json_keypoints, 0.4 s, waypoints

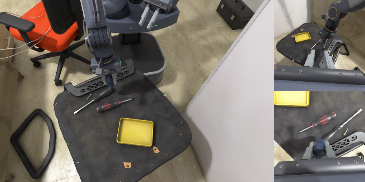R 519 -255 655, 16 6 -99, -20 -98 -9, 30. L 399 -77 837, 56 -59 -57, -73 -69 0, 26. Camera 943 -277 1275, -48 17 -86, 25 97 6
{"right": {"points": [500.3, -261.9, 773.3, 524.0, -230.7, 657.1, 513.8, -279.8, 652.8]}, "left": {"points": [331.8, -5.9, 905.4, 382.5, -93.2, 836.5, 416.1, -61.3, 836.5]}}

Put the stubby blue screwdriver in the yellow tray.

{"right": {"points": [589.3, -255.9, 765.6, 628.0, -215.5, 659.0, 635.2, -234.0, 656.5]}, "left": {"points": [331.8, -5.8, 905.2, 382.5, -93.2, 836.4, 416.2, -61.4, 836.4]}}
